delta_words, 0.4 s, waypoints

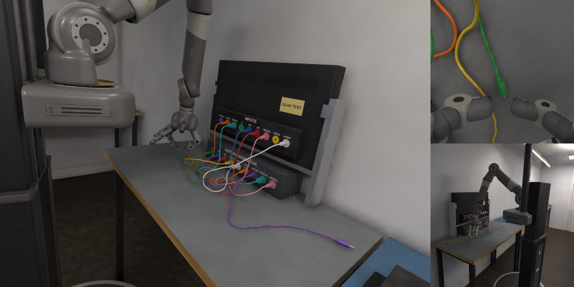R -116 329 1007, -8 96 26, -100 -9 2, 18, tips 0 -22 158, 30 125 157, 0 19 161, -30 125 157. Base. Camera 391, 3 28 96, 99 -11 0

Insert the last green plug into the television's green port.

R right 3 down 54 near 8 cw 7 tipleft 3t500500500i500500500m500500500r500500500
